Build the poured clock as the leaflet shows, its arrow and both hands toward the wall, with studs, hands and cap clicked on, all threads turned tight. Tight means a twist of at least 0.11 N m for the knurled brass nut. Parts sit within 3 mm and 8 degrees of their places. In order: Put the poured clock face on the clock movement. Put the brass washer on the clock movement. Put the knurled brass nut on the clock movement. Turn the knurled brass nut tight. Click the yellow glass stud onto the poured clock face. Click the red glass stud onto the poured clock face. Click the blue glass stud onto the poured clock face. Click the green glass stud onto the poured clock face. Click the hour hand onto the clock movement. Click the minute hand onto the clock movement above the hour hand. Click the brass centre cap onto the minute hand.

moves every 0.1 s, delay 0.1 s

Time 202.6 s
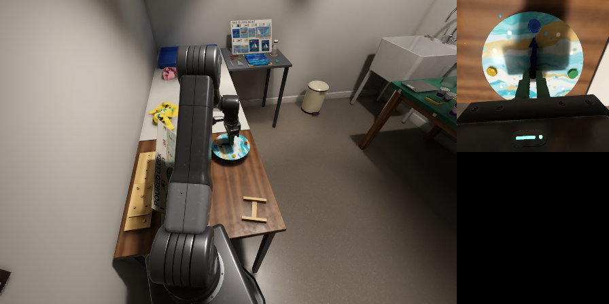C547 R505675434500600500472500596011e484551372

R499499499
R500497499
R500495498
hold
hold
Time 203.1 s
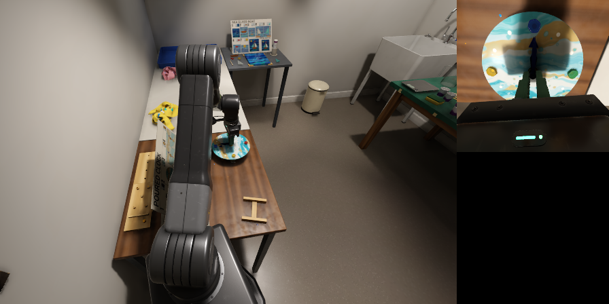C547 R505674433500600500472500596011e484550371

hold
R499500499
R499501499500500500510
R499500499500500500509
R500499499
hold
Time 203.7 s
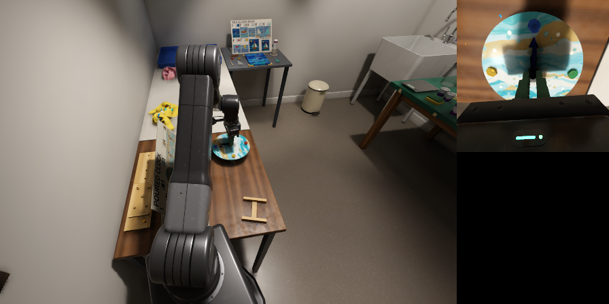C547 R505675433500600500472500596011e484550371

hold
hold
hold
hold
R497487497500499500500
R492474493500496500503
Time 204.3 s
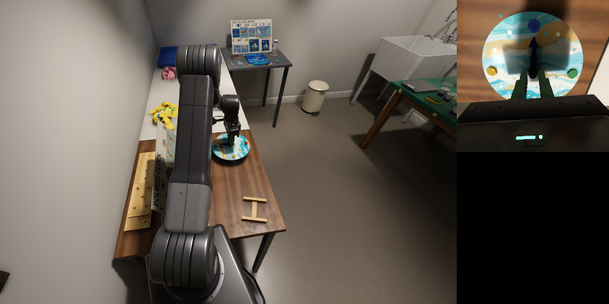C547 R505673433500600500472500596020e484549370

R481467482501491500500
R471468472500486500500
R465468468500483500500
R464469467500482500500
R464469467500482500500
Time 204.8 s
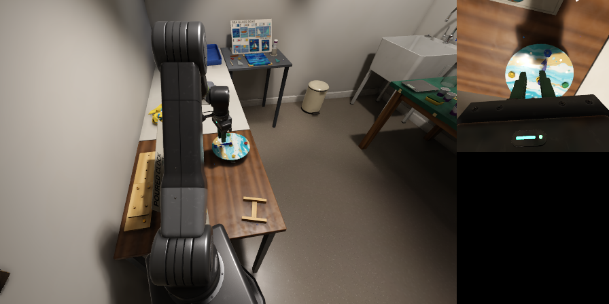C547 R491656420500600501449500586023e476532355

R464469467499482500500
R464469466499483500500
R464469466499483500500
R464468467500482500500
R464468467500482500500
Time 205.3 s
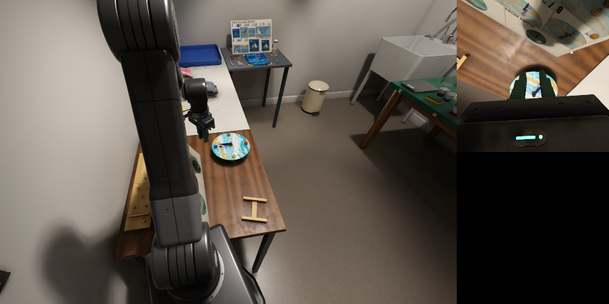C547 R472640403501600501424500565023e468519334

R464469467499482500500
R464470467499482501500
R463471467499483501500
R462473466499484500500
R460477465499484500500
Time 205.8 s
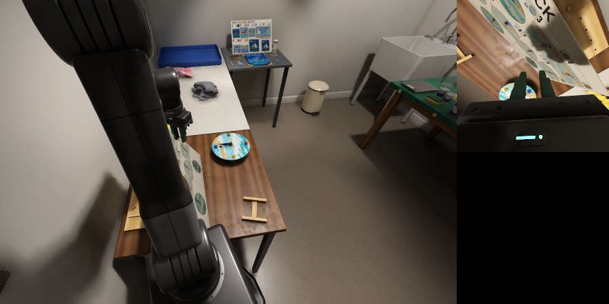C547 R452624386501600500407501537023e466510313

R458482465500485500500
R457489464500487501500
R457497464499490501500
R459509465499492500500
R463520465499494500500
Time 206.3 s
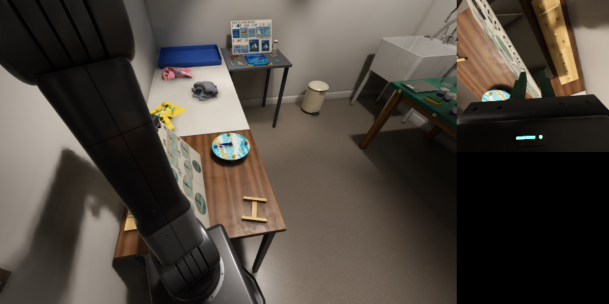C547 R430621367501600500401501516023e464508301

R471531466500495501500
R479540467500497501500
R487546469
R493549472499499501500
R497550473
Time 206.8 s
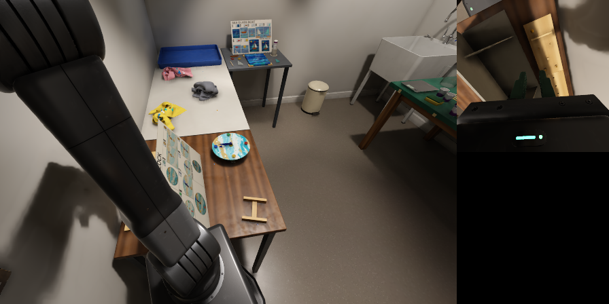C547 R420642350501600500401501510023e453511304

R499551474
R500551475
R500551477
R498552481
R497552485
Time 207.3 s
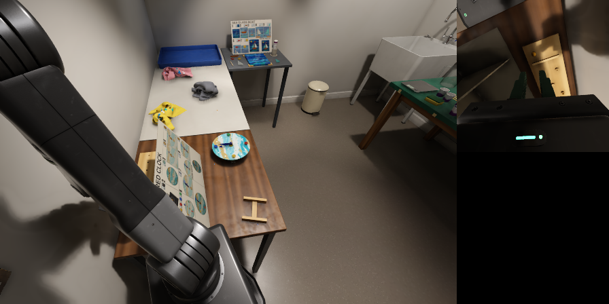C547 R419670338501600500401501510023e428523314

R497544491
R499532496
R501517499
hold
R501500500
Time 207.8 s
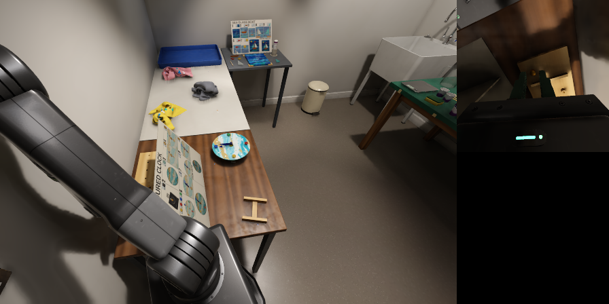C547 R418685335500600500401500510023e413535319

hold
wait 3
R502500501
hold
hold
hold
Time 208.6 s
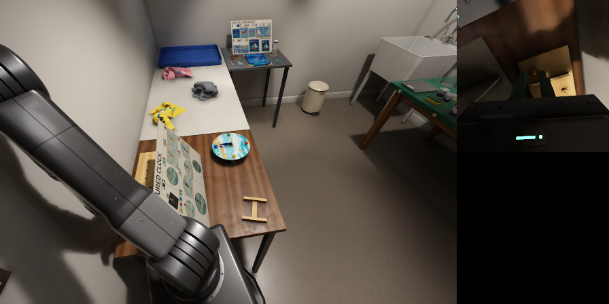C547 R418685336500600500401500510023e413535320

R501503500
R501507500
R501508500
R501507500
R501505499
R501503499
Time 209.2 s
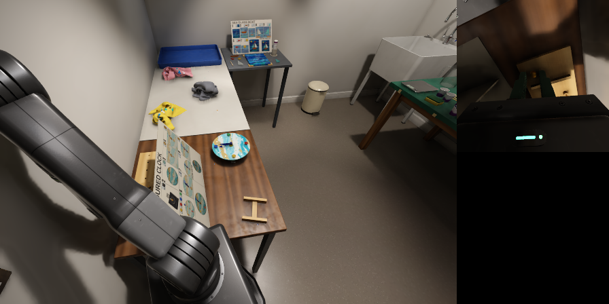C547 R418688336500600500401500510023e410539322

hold
hold
R501499500500500500477
hold
hold
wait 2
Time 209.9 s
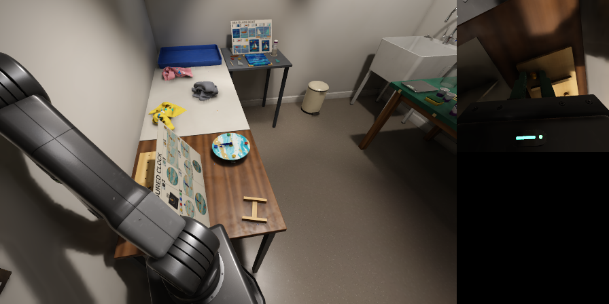C547 R418689336500600500401500510012e410539322

hold
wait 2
R501486500
R501471501
R502458506
R502451513
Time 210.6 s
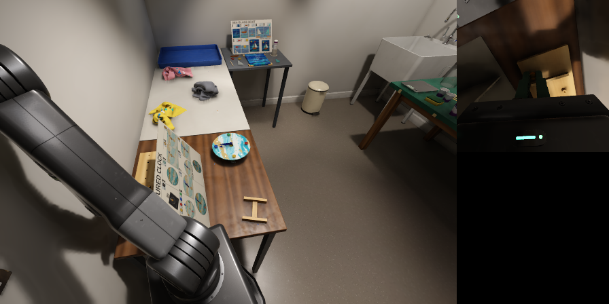C547 R418681336500600500401500510011e420529317

R503448519500499500500
R503448522
R503449524500499499500
R502449525500498499500
R503449526
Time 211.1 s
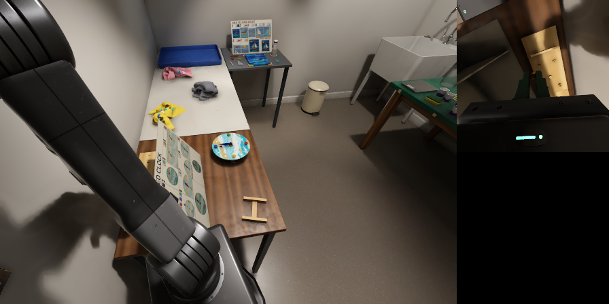C547 R419653347500600500400500509011e446513308

R505450527501499500500
R509452528501499500500
R513454529500498500500
R521460532500498499500
R529467534500498499500
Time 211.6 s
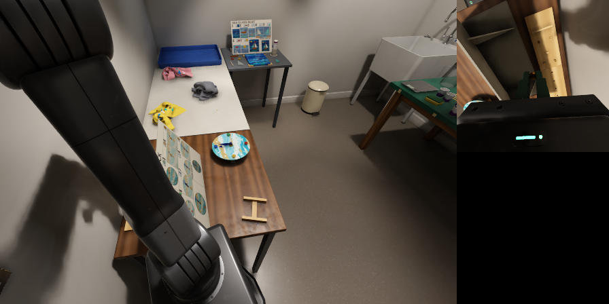C547 R424628362500600500400500505011e462509302

R536479535500497500500
R542491535500497500500
R544504535500497499500
R543512535500497499500
R542519534501497499500
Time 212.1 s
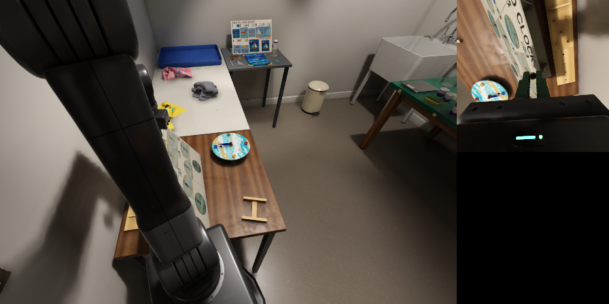C547 R444621381500600499400500500011e465510310

R541523534501497499500
R539527533500497499500
R538529532500497500500
R537531531501497500500
R537531532501497499500
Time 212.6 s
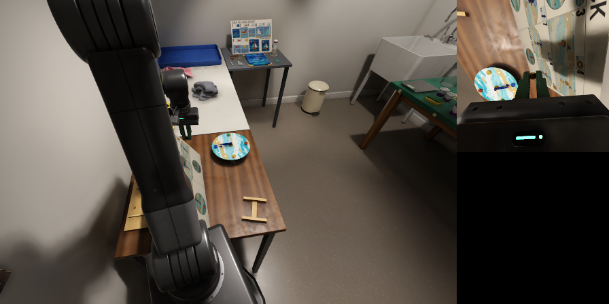C547 R465634398500600499400500495011e467516330

R537531532501497499500
R537531531
R537531530501498500500
R536531531500497500500
R536531531500497500500
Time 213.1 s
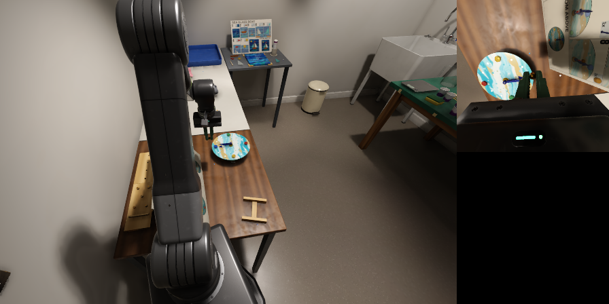C547 R485650415500600500400500490011e474529351

R536531531501497499500
R535530529501497499500
R532528527501497500500
R524526520
R514522512
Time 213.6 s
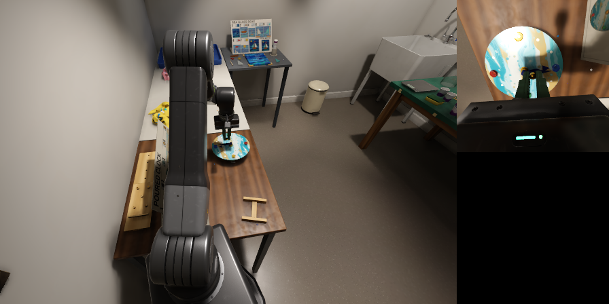C547 R503666431500600500401500485011e483545367

R505513504
R501504500
R500499499
hold
hold
